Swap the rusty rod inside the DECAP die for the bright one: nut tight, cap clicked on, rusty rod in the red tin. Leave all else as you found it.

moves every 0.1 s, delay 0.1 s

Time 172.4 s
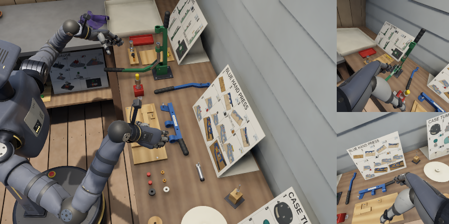C548 R489724433495567574593531479096t515488623i521606624m504606625r487607622l472604602e427739358 L438724559569561461461487409096t515512623i521394624m504394625r487393622l472396602e348749589

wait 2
Ri501500500r500489501l500498501
Ri502500500m501500500r500458494l502476507
Rm502500500r502437467l506446496
Rm502500500r503452448l507440467
Ri501500500l505464455
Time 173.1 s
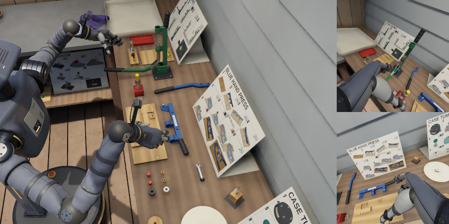C548 R489724433495567574593531479096t515488623i523605624m505606625r488560612l475574609e427739358 L438724559569561461461487409096t515512623i521394624m504394625r487393622l472396602e348749589

Rl501491467
Rl500501486
Rr500500498l500501496
Rr500500496l500501497
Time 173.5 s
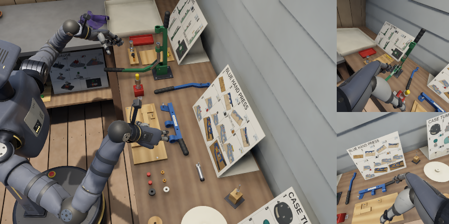C548 R489724433495567574593531479096t515488623i524605624m506606625r490540570l479538563e427739358 L438724559569561461461487409096t515512623i521394624m504394625r487393622l472396602e348749589

R498500502501499500500
R496500506502497500500
R494500510503495501500e499499498
R492500513504493502500e500497499
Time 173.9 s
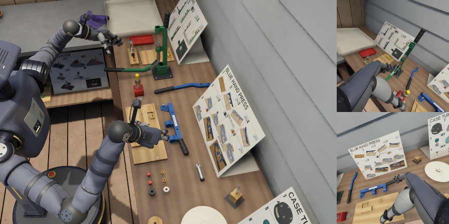C548 R488724434493566575593531481096t515488623i524605624m506606625r490540567l478539560e427739358 L438724559569561461461487409096t515512623i521394624m504394625r487393622l472396602e348749589

R490500516505492502500e500498499
R487499519507490502500e500498499
R484498521508489502500e499499498
R482497523510488503500e499499498
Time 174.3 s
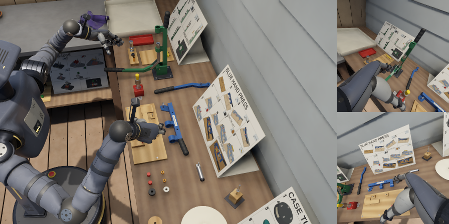C548 R484724440484561578594534492096t515488623i524605624m506606625r490540567l478539560e427738357 L438724559569561461461487409096t515512623i521394624m504394625r487393622l472396602e348749589

R479496524511487505500e499499498
R477493524513487505500e499499498
R476491524515487506500e499499498
R476489523516487508500e499499498
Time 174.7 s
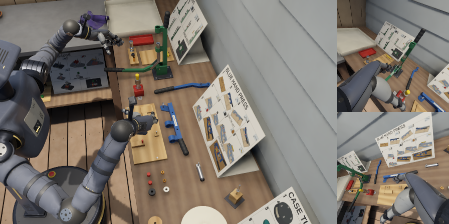C548 R473721452464545582590539518096t515488623i524605624m506606625r490540567l478539560e427738357 L438724559569561461461487409096t515512623i521394624m504394625r487393622l472396602e348748589

R477486522518489510500e499499498
R478484520520490511500e498498496
R481481516520492513500e498498496
R487479512521495515500e498497496
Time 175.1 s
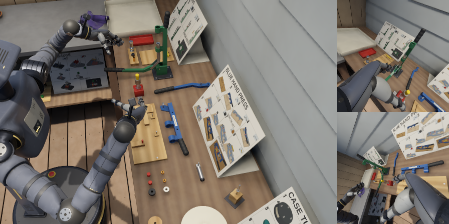C548 R464716461447521582580543541096t515488623i524605624m506606625r490540567l478539560e426737355 L438724559569561461461487409096t515512623i521394624m504394625r487393622l472396602e348749589

R493479510521497516500e497498495
R500480507521500518500e498499497
R507482504520503520500e498500497
R515484501519505523500e497499495
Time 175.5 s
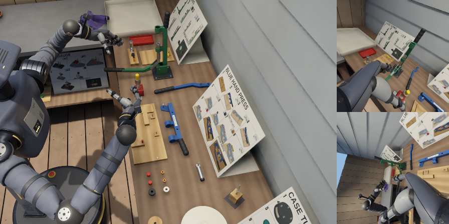C548 R459704466442477578565544561096t515488623i524605624m506606625r490540567l478539560e425736354 L438724559569561461461487409096t515512623i521394624m504394625r487393622l472396602e348748589

R523482498519508527500e498497496
R531473493521509536500e500500500
R537464488524508546500e501501502
R540463484526505554500e502499503
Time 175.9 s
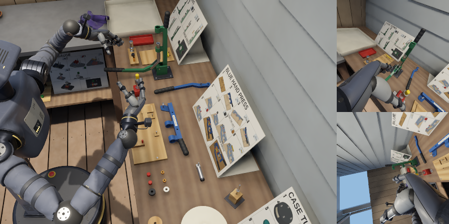C548 R470693465469436570552550569096t515488623i524605624m506606625r490540567l478539560e425735353 L438724559569561461461487409096t515512623i521394624m504394625r487393622l472396602e348749589

R540471483527502557500e503499504
R537483485527499557500e503499504
R530494492526496556500e505497507
R520502502524494556500e506494508
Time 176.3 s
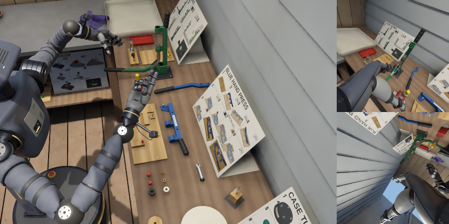C548 R490680457538417540511548587096t515488623i524605624m506606625r490540567l478539560e426734354 L438724559569561461461487409096t515512623i521394624m504394625r487393622l472396602e348749589

R509510512521492555500e508493512
R496517524517491553500e509491514
R483527537511490552500e511484518
R471534544505491551500e511478518
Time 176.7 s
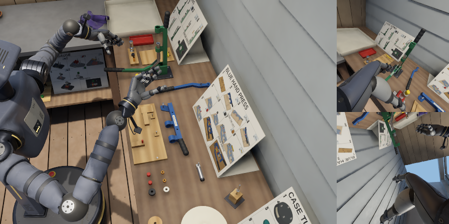C548 R496686462588462528474511596096t515488623i524605624m506606625r490540567l478539560e429731359 L438724559569561461461487409096t515512623i521394624m504394625r487393622l472396602e348748589

R461538543500493548500e510476519
R455539537496495544500e508476519 Le498499499
R451538528493497541500e506475517
R452538519491500537500e505479517
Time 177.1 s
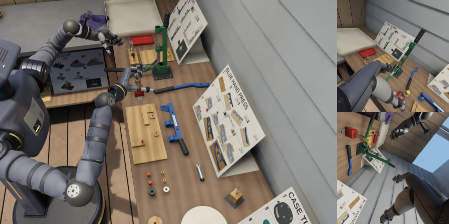C548 R480704480588528537465487593096t515488623i524605624m506606625r490540567l478539560e433722368 L438724560569561461461487409096t515512623i521394624m504394625r487393622l472396602e348748589

R454533513489502532500e504480516
R457529507488503528500e503481515
R460526502488503524500e502485513
R465521499489503519500e501486511
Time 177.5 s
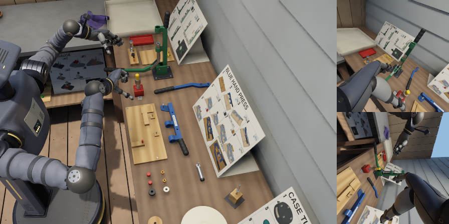C548 R459721485564572527474487596096t515488623i524605624m506606625r490540567l478539560e435713374 L438724559569561461461487409096t515512623i521394624m504394625r487393622l472396602e348748589

R472517496490504516500e500487508
R478512496491504512500
R483509496493503509500
R489505497496501506500
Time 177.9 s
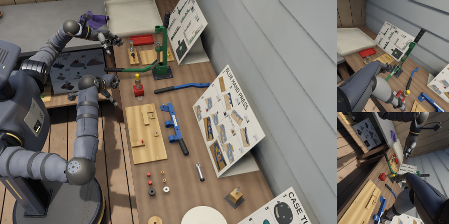C548 R445730484545588511482497598096t515488623i524605624m506606625r490540567l478539560e435708378 L438724559569561461461487409096t515512623i521394624m504394625r487393622l472396602e348748589

R495503498498500503500
hold
R500500500
hold
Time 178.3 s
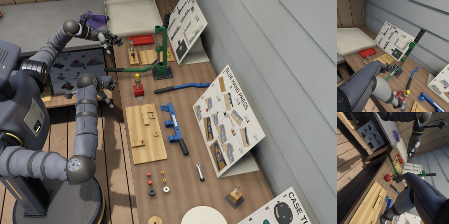C548 R442731482541591507483500599096t515488623i524605624m506606625r490540567l478539560e435707379 L438724559569561461461487409096t515512623i521394624m504394625r487393622l472396602e348748589

hold
B500500502
B500500510
B500500522
R499500501 L499500501 B500500534
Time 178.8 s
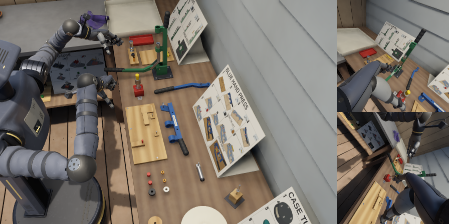C548 R442731483541591507482500598096t515488623i524605624m506606625r490540567l478539560e436707380 L437724560569561462461487409096t515512623i521394624m504394625r487393622l472396602e346748589

R499500502 B500500544
L498500501 B500500554
B500500562
B500500568
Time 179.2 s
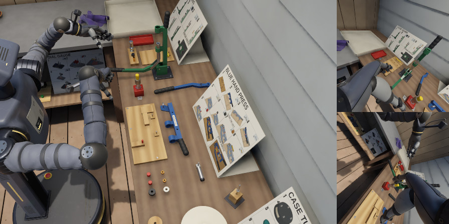C548 R437731497539591513469500595096t515488623i524605624m506606625r490540567l478539560e444707394 L422724572574561471474487404096t515512623i521394624m504394625r487393622l472396602e329749589

B500500573
R499500501 B500500577
L499500500 B500500578
B500500577
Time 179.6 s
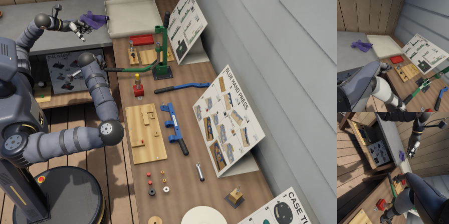C548 R425731518535591521450500586096t515488623i524605624m506606625r490540567l478539560e455707419 L394724588578561488495487401096t515512623i521394624m504394625r487393622l472396602e300749584

R500499499 B500500574
B500500569
B500500563
L501499500 B500500555
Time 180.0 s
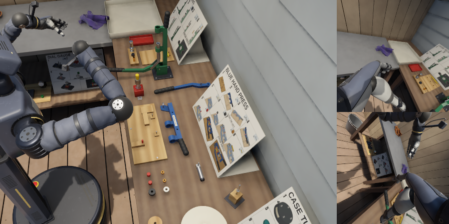C548 R409731536530591528432500573096t515488623i524605624m506606625r490540567l478539560e460707446 L363724597579561506517487402096t515512623i521394624m504394625r487393622l472396602e272749572

R501500499 B500500546
B500500535
L501500499 B500500524
R501500499 L502500499 B500500512
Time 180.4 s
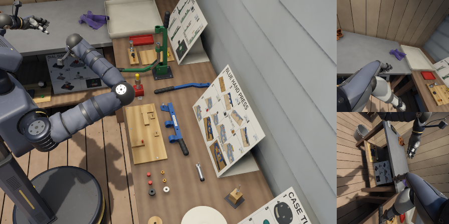C548 R396731545526591532422500562096t515488623i524605624m506606625r490540567l478539560e460707463 L342724599578561517531487406096t515512623i521394624m504394625r487393622l472396602e256749562

B504500503
B516500500
B531500500
L504502504 B543500500
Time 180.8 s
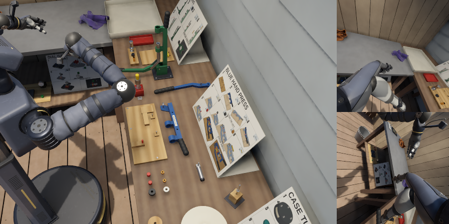C548 R395731547525591533420500561096t515488623i524605624m506606625r490540567l478539560e461707468 L340724600577561519533487407096t515512623i521394624m504394625r487393622l472396602e255749562

B552500500
R502501501 B558500500
B558500500
B553500500
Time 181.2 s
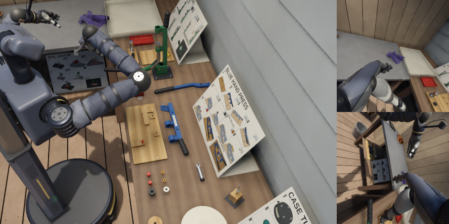C548 R412731563525591533420500561096t515488623i524605624m506606625r490540567l478539560e477707483 L356724616577561519533487407096t515512623i521394624m504394625r487393622l472396602e270748577

B544500500
B531500501
B516500501
B505500496
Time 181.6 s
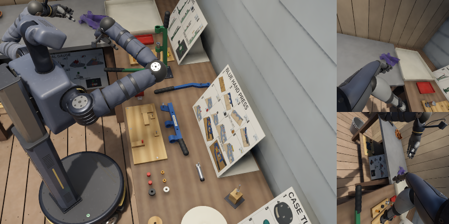C548 R426732577524591533420500560096t515488623i524605624m506606625r490540567l478539560e491707496 L371725631577561518533486407096t515512623i521394624m504394625r487393622l472396602e284748590

B500500483
B499500467
R503500500500501500500 L504500500 B499500453
R504501500 B500500442
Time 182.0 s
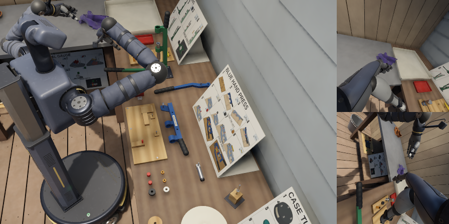C548 R430731575527591532423500564096t515488623i524605624m506606625r490540567l478539560e492707491 L377724630578561515529487405096t515512623i521394624m504394625r487393622l472396602e290748595

B500500434
B500500430
B500500430
B500500434
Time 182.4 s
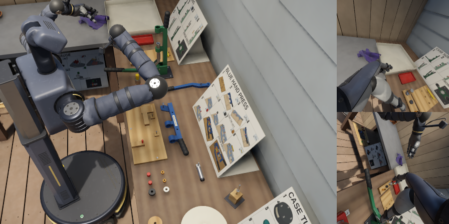C548 R447731561532591526438500578096t515488623i524605624m506606625r490540567l478539560e491707468 L406724626579561500510487401096t515512623i521394624m504394625r487393622l472396602e312748608

B500500441
B500500452
B500500466
B500500482
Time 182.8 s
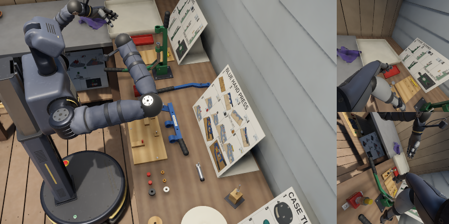C548 R459731546536591520453500588096t515488623i524605624m506606625r490540567l478539560e486707446 L431724617578561486492487401096t515512623i521394624m504394625r487393622l472396602e336748616

L498500501
R499500502
R499500501
hold
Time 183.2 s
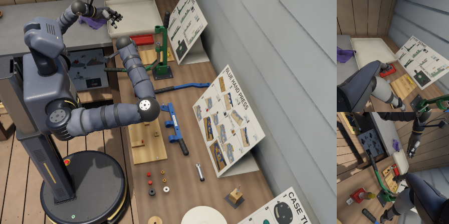C548 R461731543537591519456500590096t515488623i524605624m506606625r490540567l478539560e485707443 L435724615577561483489487401096t515512623i521394624m504394625r487393622l472396602e340748617

hold
hold
hold
R499504501t500504501i500493501m500496500
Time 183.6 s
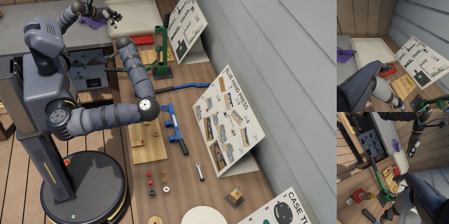C548 R461731543537591518455500589096t515488623i524605624m506606625r490540567l478539560e485707443 L434724615577561483489487401096t515512623i521394624m504394625r487393622l472396602e340748617

R499508501t500512501i500485501m500488500
R499511501i500486500m500488500
R499512501500499500500t500512500i500489500m500488500
R499514502t500512500i500488500m500488500
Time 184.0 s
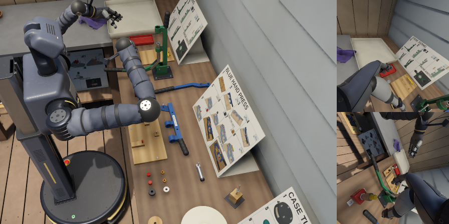C548 R461735544537591518455500589078t515499624i524590625m506594625r490540567l478539560e485708443 L434724615578561483489487401096t515512623i521394624m504394625r487393622l472396602e340748617

R499515502t500513500i500488500m500488500
R498515502t500513500i500488500m500488500
R498515502500499500500t500511500i500493500m500488500
R499515502t500510500i500495500m500490500
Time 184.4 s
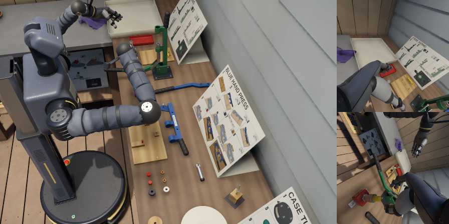C548 R460741545537591519455500589050t515513624i524577625m506581625r490540567l478539560e485712444 L434724615577561483489487401096t515512623i521394624m504394625r487393622l472396602e340748617

R499513502t500502500i500496500m500495500
R499510501t500503500m500497500
R499509501t500503499m500497499r500500499
R499507501t501515497i499493499m500492498r500500498l501500498
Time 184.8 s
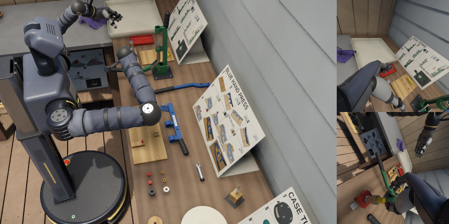C548 R460747546537591519454500589034t515521624i524570625m506571625r490540567l478539560e486715444 L434724615577561483489487401096t515512623i521394624m504394625r487393622l472396602e340748617

R500504501501499499500t500503500i500498500m500498500r500500499l501500500
R500502500t500497501i500502500m500503501r500500501
R500501500500500500500
R500501500
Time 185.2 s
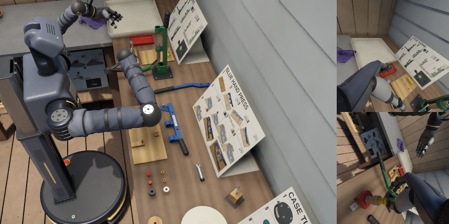C548 R459749546537591520453500588029t515525624i523569625m506569625r490540566l479539559e486717444 L434724615577561483489487401096t515512623i521394624m504394625r487393622l472396602e340748617

hold
hold
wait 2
R504503495
R508507492
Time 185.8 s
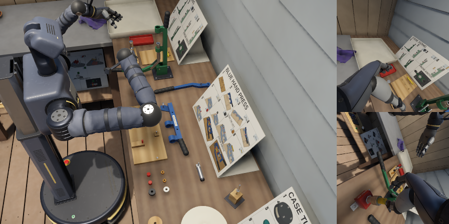C548 R460749546537591520453500588032t515524624i523570625m506571625r490540566l479539560e486717444 L434724615578561483489487401096t515512623i521394624m504394625r487393622l472396602e340748617

R509511491
R507513492t500504500i500496500m500496500
R504513496t500505500m500495500
R501511499t500505500i500495500m500495500
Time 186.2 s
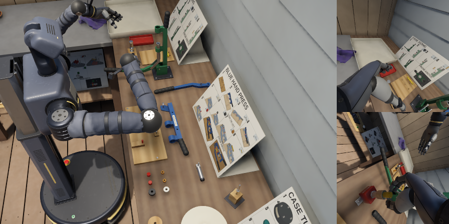C548 R463754542537591520453500588028t515525624i523568625m506568625r490540566l479539560e486720440 L434724615577561483489487401096t515512623i521394624m504394625r487393622l472396602e340748617

R500506500t500504500i500495500m500495500
Rt500504500i500495500m500495500
Rt499504500i500495500m500495500
Rt499504500i500495500m500495500
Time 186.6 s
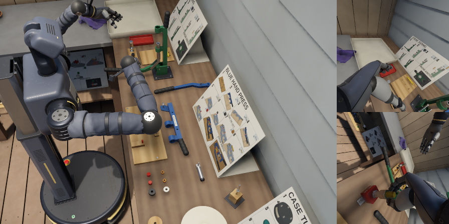C548 R463756542537591520453500588016t516531624i523562625m506562626r490540566l479539560e487722439 L434724615578561483489487401096t515512623i521394624m504394625r487393622l472396602e340748617

Rt500504500i500495500m500500499
Rt500502500i500500499
R501498499t501510497i499495498m500493497r500501498l500500499
R501495499t502518493i498491496m500488496r500500497l500500497
R500493500t502519492i498489496m499487495r500500497
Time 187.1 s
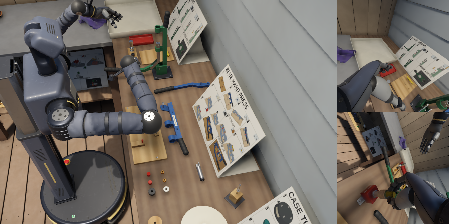C548 R463756542537591520453500588012t515534624i524560625m506562625r490540566l479539559e487722439 L434724615578561483489487401096t515512623i521394624m504394625r487393622l472396602e340748617

R500494500r500500497l501500497e500493499
R500494500t501518493r500500497
R500494499i498490497r500500497l500500498
Rr500500497l500500498
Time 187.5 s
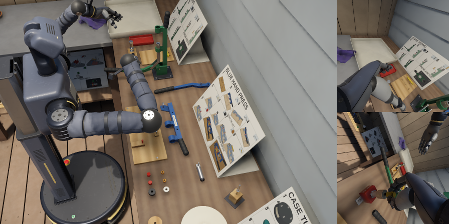C548 R463753542537591520453500588009t516536623i524559625m505560625r490540562l479539556e486719439 L434724615578561483489487401096t515512623i521394624m504394625r487393622l472396602e340748617

R500499500
Rr500501497l500501498
hold
R501498500t500516494m501490496l500501498
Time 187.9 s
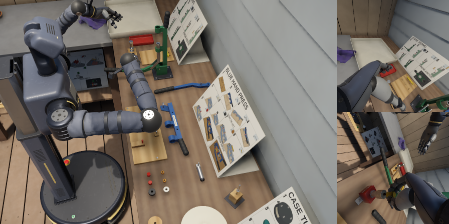C548 R463752542537591520453500588009t516535623i524559625m505560625r491540559l479540553e486719439 L434724615578561483489487401096t515512623i521394624m504394625r487393622l472396602e340748617

R500492500t499514495i499492497m501492496r499501499
R501486500t499512496i499493497m500492497l500501499
R503482502499499501500t499511497i499494498m500493497r499501499l500501499
R506485506499498502500t499510497r500501499
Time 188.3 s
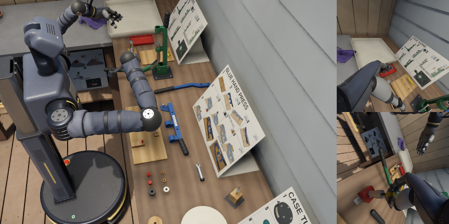C548 R463750542537591520453500588009t515535624i524558625m506560625r490541557l479541552e486717439 L434724615577561483489487401096t515512623i521394624m504394625r487393622l472396602e340748617

R512505514499498502500i499496499m500494498r500502499
R519528520499497502500t500510497
R523542523499497502500t501511497
R524546524499497502500m499493497
